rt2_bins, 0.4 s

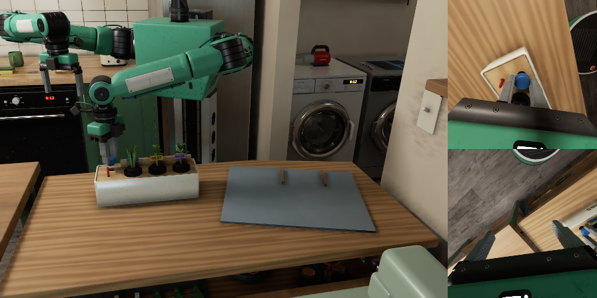R 525 -227 270, 0 0 -100, 0 100 0, 110. L 658 0 121, 0 0 -100, -99 13 0, 28. Base. Camera 1609 607 643, -88 -24 -41, -27 96 2

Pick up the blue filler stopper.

0 128 128 128 128 128 128 0 128 129 128 128 128 128 195 128 128 128
